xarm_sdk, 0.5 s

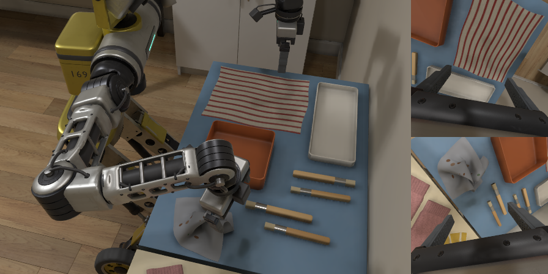R 361 -427 176, 14 28 -95, 38 87 32, 110. L 461 62 200, 0 0 -100, 0 100 0, 110. Base. Camera 377 -963 939, -9 68 -73, 99 12 -1
right.set_servo_cartesian([360.6, -427.1, 175.6, 161.6, 0.5, 156.1])
right.set_gripper_position(850)
left.set_servo_cartesian([461.2, 62.4, 200.0, -179.9, 0.0, 180.0])
left.set_gripper_position(850)
base.move(0.0, 0.0, 0.0)

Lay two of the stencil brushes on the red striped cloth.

right.set_servo_cartesian([416.2, -386.2, 106.9, 156.5, -6.7, 157.7])
left.set_servo_cartesian([461.4, 62.4, 199.9, -180.0, 0.0, 180.0])
